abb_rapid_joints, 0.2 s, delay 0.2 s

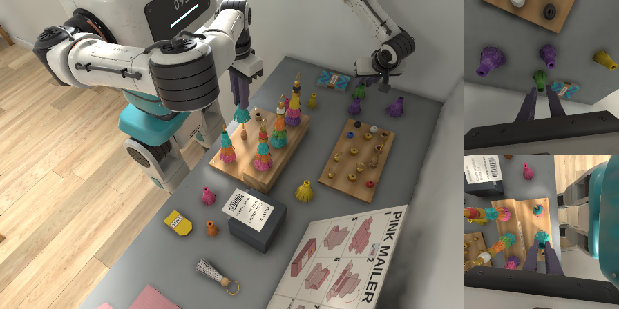R joints 102 2 -101 118 -84 75 39, 255 41 175, -1 0 -100, -97 26 1, 16. L joints 84 32 -113 58 83 -90 -32, 513 409 65, -25 44 -86, -86 -50 0, 26. Torso joints 404. Base. Camera 610 -468 773, -37 46 -81, 84 54 -8
T_ROB_R: MoveAbsJ [101.6,2.2,-100.9,117.6,-84.0,75.4,38.6], vmax, fine, tool0;
T_ROB_R: g_MoveTo 16.3;
T_ROB_L: MoveAbsJ [83.9,32.3,-112.8,57.7,82.9,-90.5,-31.8], vmax, fine, tool0;
T_ROB_L: g_MoveTo 26.2;
Set_torso [403.6];
Set_base [0.0,0.0,0.0];

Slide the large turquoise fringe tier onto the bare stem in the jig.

T_ROB_R: MoveAbsJ [94.7,-0.1,-109.7,115.4,-94.1,70.0,40.5], vmax, fine, tool0;
T_ROB_R: g_MoveTo 14.2;
T_ROB_L: MoveAbsJ [83.8,32.4,-112.7,57.8,82.8,-90.3,-31.8], vmax, fine, tool0;
